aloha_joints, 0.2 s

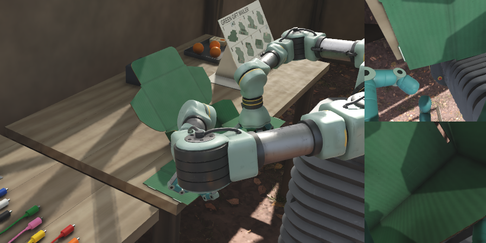R joints 81 20 -96 109 -122 105 42, 373 -49 796, -20 -4 -98, -95 -24 21, 86, tips 0 -114 126, 17 10 108, -17 10 108. L joints 85 59 -101 121 -123 88 -41, 399 267 801, -2 -9 -100, 22 -97 8, 84, tips 0 112 126, 16 -9 108, -16 -10 108. Torso joints 297. Base. Camera -67 1107 1539, 46 -75 -48, -84 -55 5
[1.492, 1.037, -1.766, 2.118, -2.143, 1.541, -0.714, 0.59, 0.000, 0.112, 0.126, 0.016, -0.009, 0.108, -0.016, -0.010, 0.108, 1.416, 0.352, -1.681, 1.909, -2.138, 1.828, 0.736, 0.60, 0.000, -0.114, 0.126, 0.017, 0.010, 0.108, -0.017, 0.010, 0.108, 0.297, 0.000, 0.000, 0.000]

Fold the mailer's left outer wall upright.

[1.364, 1.266, -1.721, 2.243, -2.129, 1.304, -0.664, 0.59, 0.000, 0.112, 0.126, 0.016, -0.010, 0.108, -0.017, -0.009, 0.108, 1.407, 0.341, -1.690, 1.858, -2.100, 1.839, 0.688, 0.58, 0.000, -0.110, 0.129, 0.017, 0.009, 0.108, -0.016, 0.010, 0.108, 0.297, 0.000, 0.000, -0.001]
